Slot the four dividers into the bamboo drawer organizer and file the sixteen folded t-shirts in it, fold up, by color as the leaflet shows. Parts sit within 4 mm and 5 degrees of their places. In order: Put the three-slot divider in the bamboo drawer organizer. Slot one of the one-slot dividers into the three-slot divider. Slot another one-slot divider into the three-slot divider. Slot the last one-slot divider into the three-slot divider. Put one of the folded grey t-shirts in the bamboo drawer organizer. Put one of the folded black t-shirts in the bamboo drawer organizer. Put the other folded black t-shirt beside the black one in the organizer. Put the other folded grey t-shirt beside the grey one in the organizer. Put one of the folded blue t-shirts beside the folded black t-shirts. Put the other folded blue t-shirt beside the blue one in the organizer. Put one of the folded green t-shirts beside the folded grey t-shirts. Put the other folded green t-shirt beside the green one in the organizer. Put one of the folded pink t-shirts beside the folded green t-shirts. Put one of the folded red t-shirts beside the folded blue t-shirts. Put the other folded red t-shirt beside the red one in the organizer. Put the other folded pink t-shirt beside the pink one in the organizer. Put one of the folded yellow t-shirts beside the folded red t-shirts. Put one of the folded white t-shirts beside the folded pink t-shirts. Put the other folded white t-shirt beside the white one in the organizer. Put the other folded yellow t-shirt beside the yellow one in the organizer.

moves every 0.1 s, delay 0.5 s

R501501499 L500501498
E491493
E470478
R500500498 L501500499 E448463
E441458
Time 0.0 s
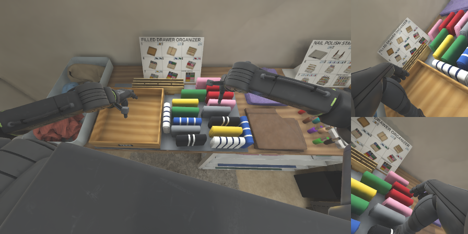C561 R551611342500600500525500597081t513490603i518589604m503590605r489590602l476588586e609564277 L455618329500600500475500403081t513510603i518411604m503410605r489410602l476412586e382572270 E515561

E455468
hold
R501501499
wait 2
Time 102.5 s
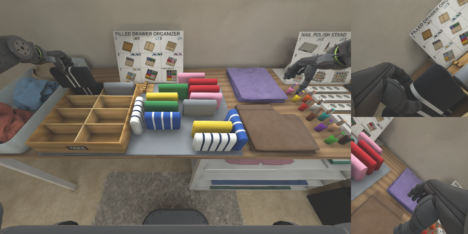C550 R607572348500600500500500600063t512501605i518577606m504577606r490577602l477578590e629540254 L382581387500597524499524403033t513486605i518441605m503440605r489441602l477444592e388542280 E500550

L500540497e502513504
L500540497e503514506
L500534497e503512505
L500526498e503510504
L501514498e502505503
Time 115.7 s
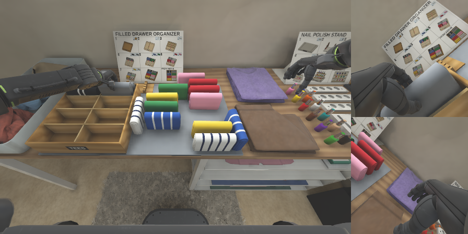C550 R607572348500600500500500600063t512501605i518577606m504577606r490577602l477578590e629540254 L427606386501595530499530405033t513486605i518440605m504440606r489440602l477443592e393550287 E500550

hold
Lt499490499i500506499m500504499
L499500499t500497500i500502500m500501500r500501500
L499497499t500501500i500499500m500499500r500499500l500499500
L499494498t500501500i500498500m500498500r500498500l500498500
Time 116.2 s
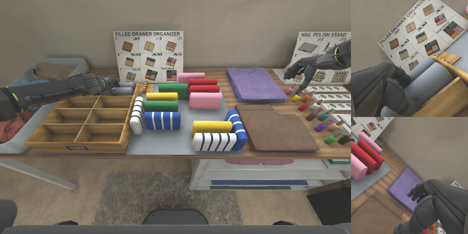C550 R607572348500600500500500600063t512501605i518577606m504577606r490577602l477578590e629540254 L426610386501595530499530405033t513486605i518440605m504440606r489440602l477443592e393551287 E500550

L500487498t500501500i500498500m500498500r500497500l500497500
L501480497t500502500i500497500m500497500r500497500l500497500
L507468496i500496500m500495500r500495500l500491500
L514462494500502500500t500501500i500496500l500490500
L527469490500508500500l500493500e501481498
L538483486499514500500t500499500l500497500e503486501
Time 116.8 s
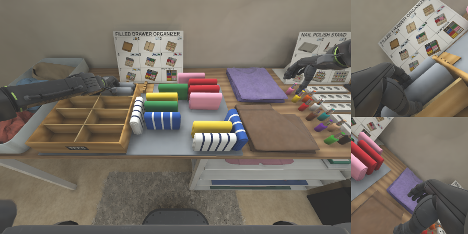C550 R607572348500600500500500600063t512501605i518577606m504577606r490577602l477578590e629540254 L426609386501595530499530405036t513488605i518439605m503439606r489439602l477443592e393551287 E500550

L550495482499518501500e506490505
L557500480499520501500e509491508
L560501479499520501500
L562501478499520501500
L562500478499520500500
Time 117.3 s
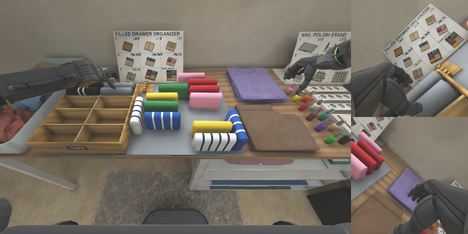C550 R607572348500600500500500600063t512501605i518577606m504577606r490577602l477578590e629540254 L431596385502595530496530405043t512489605i518434605m503433606r489433602l477432592e392545285 E500550

L562501478499520500500e519492516
L562501478499520500500e523490518
L561501478499520501500e527487519
L561501478499520501500
L561501478499519501500
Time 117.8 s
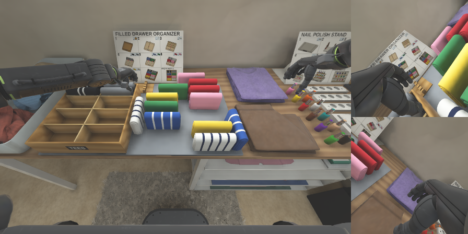C550 R607572348500600500500500600063t512501605i518577606m504577606r490577602l477578590e629540254 L456595376509596527468528410042t512488605i518434605m503433606r489433602l477431592e396541289 E500550

L562501478499519500500
L562501478499519500500e539489519
L561501478499520500500e542486517
L561501478499520501500e545487516
L561500478500520501500e545494515
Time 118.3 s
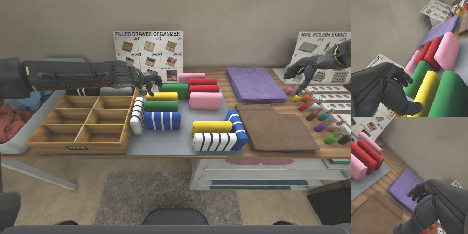C550 R607572348500600500500500600063t512501605i518577606m504577606r490577602l477578590e629540254 L484595367514596522442526423042t512488605i518434605m503433606r489433602l477431592e406538297 E500550

L561500478500519500500e542505514
L561500478499519500500e541517514
L561501479499519500500e542524513
L561501479499520500500e544528511
L561500478500520500500
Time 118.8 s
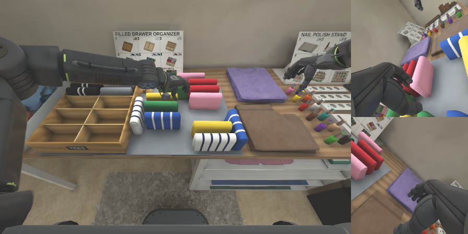C550 R607572348500600500500500600063t512501605i518577606m504577606r490577602l477578590e629540254 L512595358519597515421524444042t512488605i518434605m503433606r489433602l477431592e423534305 E500550

L561500478500520500500
L559501478500519500500
Re499497502 L551505481499517500500e553533496
L541510485499514500500e547528493
L525516490500508500500e533523494
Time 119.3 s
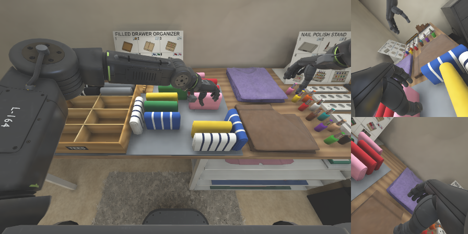C550 R607572348500600500500500600063t512501605i518577606m504577606r490577602l477578590e628540254 L539595348520598508407522469042t512488605i518434605m503433606r489433602l477431592e442540311 E500550

L513519494e517517495
L503515497e507510498
Le502504499
L499502499
hold
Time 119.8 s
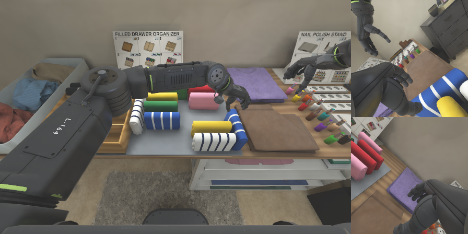C550 R607572348500600500500500600063t512501605i518577606m504577606r490577602l477578590e628540254 L564596340520598500402520496042t512488605i518434605m503433606r489433602l477431592e464554311 E500550

hold
hold
hold
L498500499
hold
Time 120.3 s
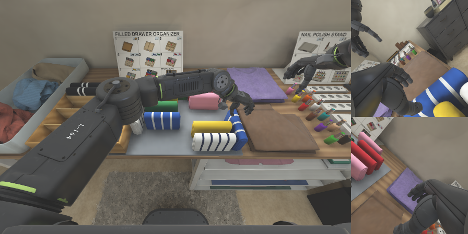C550 R607572348500600500500500600063t512501605i518577606m504577606r490577602l477578590e628540254 L568602339521598500402521499042t512488605i518434605m503433606r489433602l477431592e469559310 E500550

L498500499
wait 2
L498508500
L497515500
L497521500
L498523500
L499522500
L499519499
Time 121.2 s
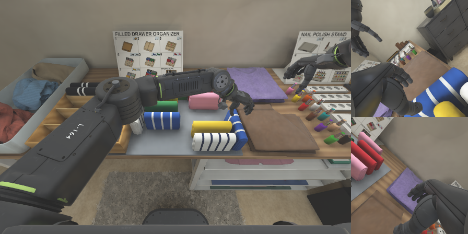C550 R607572348500600500500500600063t512501605i518577606m504577606r490577602l477578590e628540254 L568602339521598501402521499042t512488605i518434605m503433606r489433602l477431592e468559310 E500550

L499512498
hold
hold
hold
Lt500497500i500503500m500504500r500503500l500502500
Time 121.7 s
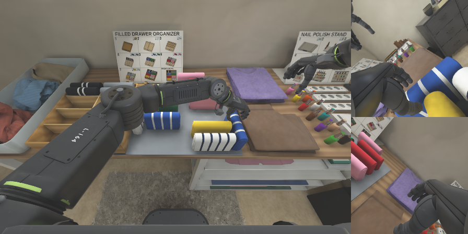C550 R607572348500600500500500600063t512501605i518577606m504577606r490577602l477578590e628540254 L567610339521598500402521499042t512488605i518434605m503433606r489433602l477431592e469564309 E500550

Lt500494500i500505500m500506500r500505500l500504500
Li500505500r500505500l500504500
Lt500495500i500505500r500505500l500504500
Lt500497499i500502500m500502499r500506500l500507500
Lt501491498i500504499m500503499r500501500
Lt501485497i500506499m500504499r500502499
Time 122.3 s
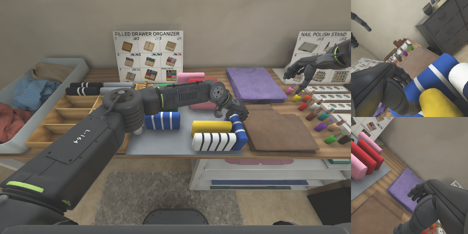C550 R607572348500600500500500600063t512501605i518577606m504577606r490577602l477578590e628540254 L567613339521598500402521499039t513487605i518435605m503435606r489434602l477432592e469566309 E500550

Lr500502499
Lt501485497i500507499m500505499l500501500
L499500499
hold
hold
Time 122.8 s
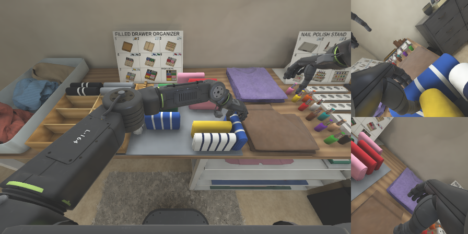C550 R607572348500600500500500600063t512501605i518577606m504577606r490577602l477578590e628540254 L567613339521598501402521499034t513485604i518438605m503438605r489438603l477441592e469566309 E500550

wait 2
L499491499
L499481499e499484502
L499464499e497474503
L499451498e497469503
L499441498t499486497r501502500e498465503
L497438499e497464500
L486443501500498500500e488466502
L473454503500495500500e474469503
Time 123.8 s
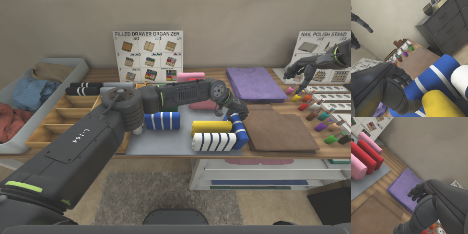C550 R607572348500600500500500600063t512501605i518577606m504577606r490577602l477578590e628540254 L567610339520598501402520499033t513484604i518438606m503438606r489439602l477442592e469564309 E500550

L456471506499490500500e456474504
L443487508499487500500e444478502
L435496510499485500500e438483499
L433500510500485500500e438484494
L434501510500485500500e442485490
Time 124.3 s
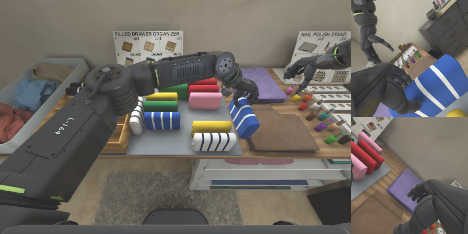C550 R607572348500600500500500600063t512501605i518577606m504577606r490577602l477578590e628540254 L566586340520598501402520498033t513484604i518438606m503438606r490438602l477442592e466549310 E500550

L434501510500485500500e444486486
L434501510499485500500e447488483
L433501510499484501500e449492481
L433502510499484501500e451495478
L433502510499485501500e454496476
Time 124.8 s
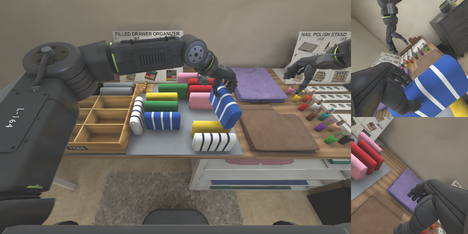C550 R607572348500600500500500600063t512501605i518577606m504577606r490577602l477578590e628540253 L543578344520598505404521480033t513484604i518438606m503438606r490438602l477442592e442540311 E500550

L433501511500485500500
L433501511500485500500
L434501511500485501500
L434502510499485501500e465503471
L433502510499484501500e468504471
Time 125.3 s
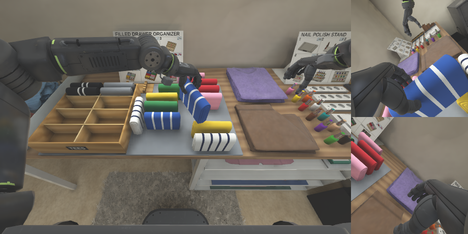C550 R607572348500600500500500600063t512501605i518577606m504577606r490577602l477578590e628540253 L514578349519598510412521458033t513484604i518438606m503438606r490438602l477442592e418535303 E500550

L433502510500484500500e470504470
L433502510500484500500e474506472
L434502511500485501500e477506473
L434501511500485501500e480506474
L434500511500485501500
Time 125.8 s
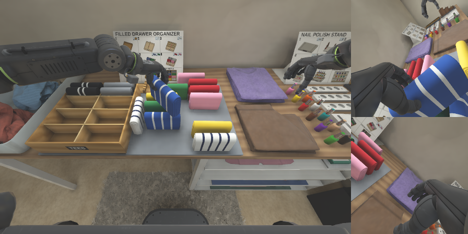C550 R607572348500600500500500600063t512501605i518577606m504577606r490577602l477578590e629540254 L485578354516598514424521439033t513484604i518438606m503438606r490438602l477442592e399536291 E500550

L435500510500484500500
L435500510500484500500
L435501510500484500500
L435501510500485501500
L435501511500485501500e494500487
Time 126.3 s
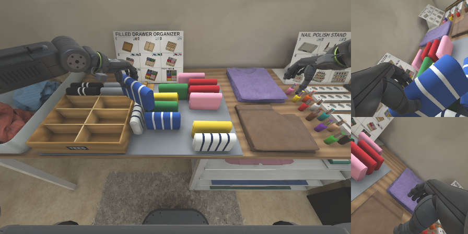C550 R607572348500600500500500600063t512501605i518577606m504577606r490577602l477578590e629540254 L456578359513598517440521422033t513484604i518438606m503438606r490438602l477442592e387539278 E500550

L435500511500485501500
L435500511500484501500
L435500510500484501500
L435500510500485500500
L436500510500485500500
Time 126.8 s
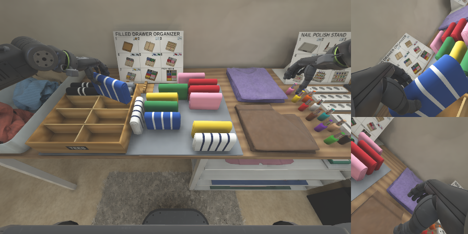C550 R607572348500600500500500600063t512501605i518577606m504577606r490577602l477578590e629540254 L427578365509598519461521410033t513484604i518438606m503438606r490438602l477442592e381543268 E500550

L441500510500485500500
L448502509501486501500
L463508506501490501500
L478512504
L491511501
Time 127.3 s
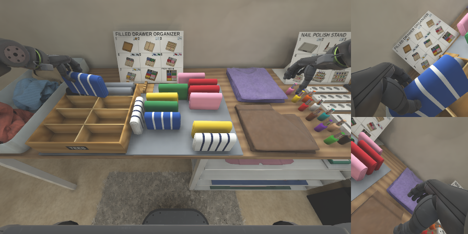C550 R607572348500600500500500600063t512501605i518577606m504577606r490577602l477578590e629540254 L397578370504598520483520404033t513484604i518438606m503438606r490438602l477442592e380544265 E500550

L497506500
hold
hold
hold
hold
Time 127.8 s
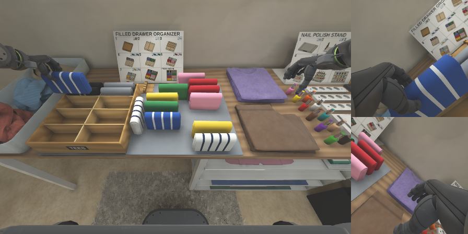C550 R607572348500600500500500600063t512501605i518577606m504577606r490577602l477578590e629540254 L377580373500598521500521402033t513484604i518438606m503438606r490438602l477442592e381546267 E500550

L501500499
L503500499e501496502
Le501496502
hold
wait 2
L500506497501501498500
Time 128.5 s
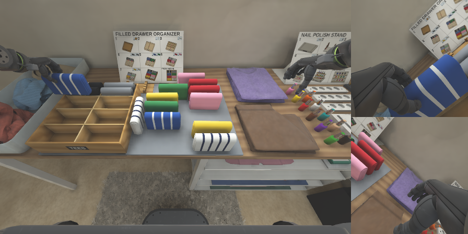C550 R607572348500600500500500600063t512501605i518577606m504577606r490577602l477578590e629540254 L376582374500598521500521402033t513484604i518438606m503438606r490438602l477442592e381546267 E500550

L500514495503501497500
L499526494504502496500
L499535495505502496500
L499542497
L500544500
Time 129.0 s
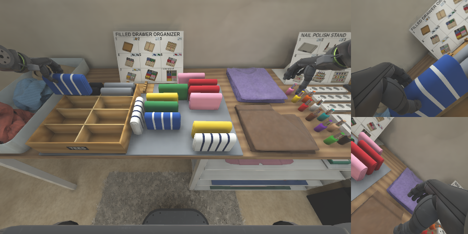C550 R607572348500600500500500600063t512501605i518577606m504577606r490577602l477578590e629540254 L376582374500598521500521402033t513484604i518438606m503438606r490438602l477442592e381546267 E500550

L500543502
L500539502
Re499499502 L500530501e504507509
L500521499e503503505
L500511499
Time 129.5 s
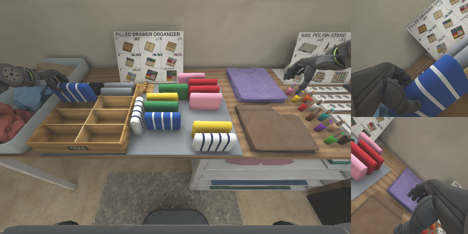C550 R607572348500600500500500600063t512501605i518577606m504577606r490577602l477578590e629540254 L376596373505596526498526403033t513484604i518438606m503438606r490438602l477442592e379550265 E500550

hold
L500501499
hold
hold
Lt499493499i500504499m501502499r500501500
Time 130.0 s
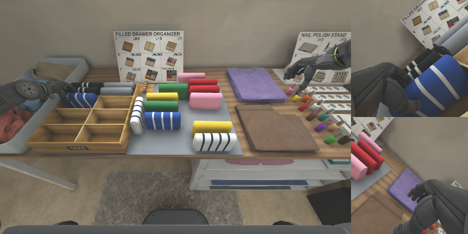C550 R607572348500600500500500600063t512501605i518577606m504577606r490577602l477578590e629540254 L376610373505596526498526403033t513484604i518438606m503438606r490438602l477442592e381555268 E500550

L500499499t501500500i500501500m500501500r500501500
L500496498t500501500i500499500m500499500r500499500l500499500
L500493498t500501500i500498500m500498500r500498500l500498500
L500487498t500501500i500497500m500497500r500497500l500497500
L501481498t500503500i500496500m500496500r500495500l500495500
L506469497t500508500i500492500m500492500r500491500l500486500
L514461495t500512500i500488500m500488500r500487500l500485499
L530468491l500489499
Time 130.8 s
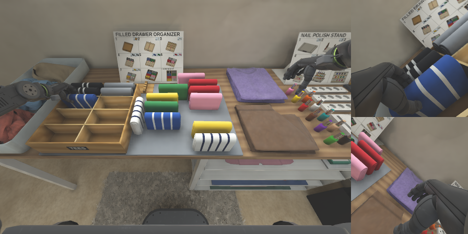C550 R607572348500600500500500600063t512501605i518577606m504577606r490577602l477578590e629540254 L376610374505596526498526403036t513486605i518438606m503438606r490438602l477442592e381555269 E500550

L547482487501500500500
L558494485501500501500l500497499
L562499484e498495493
L563500483e500495499
L563501483501499500500e501496502
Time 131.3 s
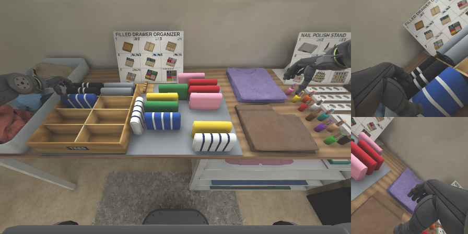C550 R607572348500600500500500600063t512501605i518577606m504577606r490577602l477578590e629540254 L378600373505596526498526404052t513493605i518429606m503429606r490428603l477428592e379552266 E500550

L563501483
L563501483
L563501483501500500500
L563501483
L562502484501500501500e514495528
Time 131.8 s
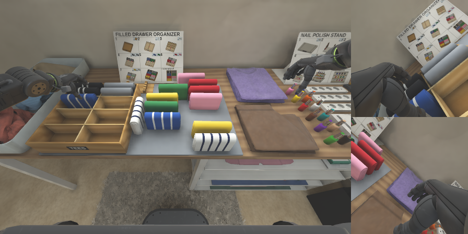C550 R607572348500600500500500600063t512501605i518577606m504577606r490577602l477578590e629540254 L402595367504596527498527404063t513499605i518423606m503423606r490422602l477423591e378549261 E500550

L562502484e518492533
L562501483e522492536
L562501483500500501500e526492539
L562501483e531494541
L562501483501500501500e538493543
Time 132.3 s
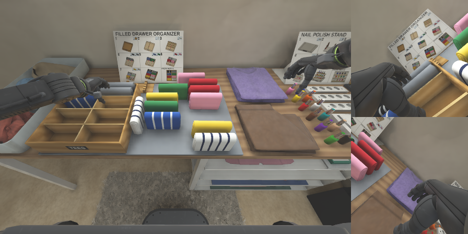C550 R607572349500600500500500600063t512501605i518577606m504577606r490577602l477578590e629540254 L430594360503596529499529404063t513499605i518423606m503423606r490422602l477423591e380548267 E500550

L562501483e541494542
L562502483501500500500e548485541
L558506484e555474537
L551511486501499500500e559469532
L534515490e547474521
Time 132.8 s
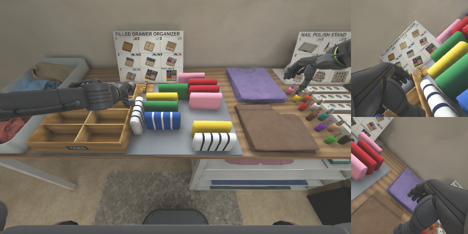C550 R607572348500600500500500600063t512501605i518577606m504577606r490577602l477578590e629540254 L457595353501596530499530404063t513499605i518423606m503423606r490422602l477423591e390546283 E500550

L517518494e532484512
L504514497e514491504
hold
hold
hold
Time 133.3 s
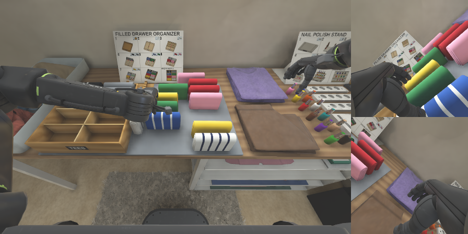C550 R607572348500600500500500600063t512501605i518577606m504577606r490577602l477578590e629540254 L484596346500595531500531405063t513499605i518423606m503423606r490422602l477423591e412539301 E500550

L500501499
hold
hold
L498501499
L497501499
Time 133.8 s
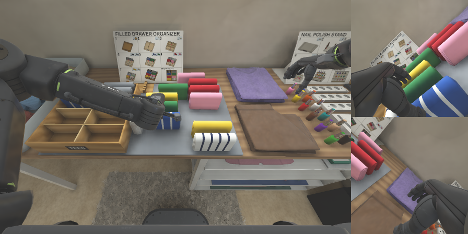C550 R607572348500600500500500600063t512501605i518577606m504577606r490577602l477578590e629540254 L488601345500595531500531405063t513499605i518423606m503423606r490422602l477423591e420535304 E500550

hold
hold
L499501499
hold
hold
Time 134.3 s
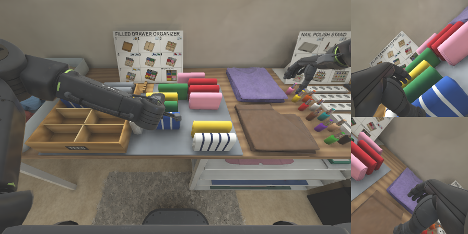C550 R607572348500600500500500600063t512501605i518577606m504577606r490577602l477578590e628540254 L488601345500595531500531405063t513499605i518423606m503423606r490422602l477423591e420535304 E500550

L499506499t500495500i500504500m500505500r500504500l499505501
L499512498l499505501
L500520498i500504500r500504500l500504500
L500525498t500496500i500504500m500505500r500504500l500500499
L500525498t500496500i500504500m500505500r500504500l499498499
L499520498t500496500i500504500m500505500r500505500l499498498e504508503
L499512498t500496500i500505500m500506500r500505500
Lt500496500m500506500r500505500
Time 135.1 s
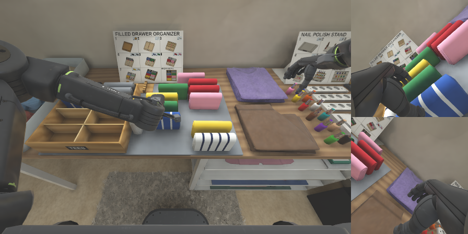C550 R607572348500600500500500600063t512501605i518577606m504577606r490577602l477578590e628540254 L488603345500595531500531405057t513496605i518426606m503426606r490425602l477429593e420536304 E500550

L499502499t500496500i500505500m500506500r500505500l500502499
Lt499496500i500505500m500501500r500505500l500505500
Lt499496500i500506500r500505500l500506500
Lt500496500i500506500r500506500l500506500
Lt500498499i500502499m500502499r500504500l500507500
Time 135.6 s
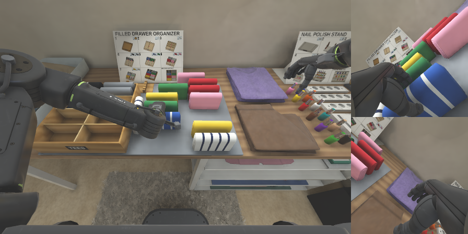C550 R607571348500600500500500600063t512501605i518577606m504577606r490577602l477578590e628540254 L488612344500595531500531405045t513490605i518432606m503433606r490432602l477431592e422541306 E500550

Lt501493499i500503499m500503499r500502499
Lt501487498i499505499m500504499r500502499
Lt501485498i499506499m500504499
Li499507499m500505499l500501500
Li500508498l500502500
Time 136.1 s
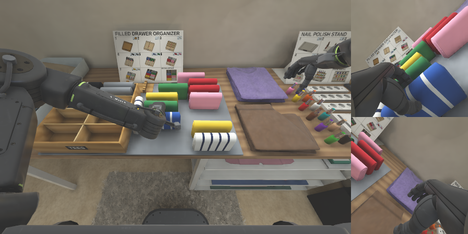C550 R607571348500600500500500600063t512501605i518577606m504577606r490577602l477578590e628540254 L488612344500595531500531405036t513486605i518439606m503437606r490439603l477437591e422541306 E500550

hold
Lt501486497
hold
L499499499
L499493499
L499483499
L499468499e499470493
L500454499e499455488
L500444499e501443482
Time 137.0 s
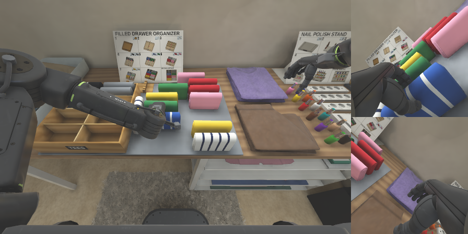C550 R607571348500600500500500600063t512501605i518577606m504577606r490577602l477578590e628540254 L488612344500595531500531405033t513485604i518439605m503439605r490439602l477443592e422541306 E500550

L498441499500500501500e498444477
L488443500e487454472
L475450503e473468468
L458467506e456490468
L445484509e448506467
